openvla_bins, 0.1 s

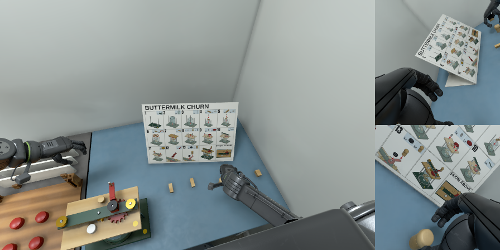R 154 230 771, 0 62 78, 10 -78 62, 37, tips 12 14 105, 19 64 106, 5 64 105, -8 34 55, -18 33 50. L -389 111 619, 12 51 85, -71 64 -29, 40, tips 13 -13 104, 20 -65 105, 6 -66 105, -8 -33 55, -18 -33 50. Base. Camera 809, 0 -62 -79

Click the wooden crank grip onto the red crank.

128 131 132 128 128 128 119 128 128 128 128 128 128 128 128 128 128 128 128 128 128 128 128 128 128 128 128 128 128 128 128 128 128 128 128 128 128 128 128 128 128 128 128 128 128 128 128
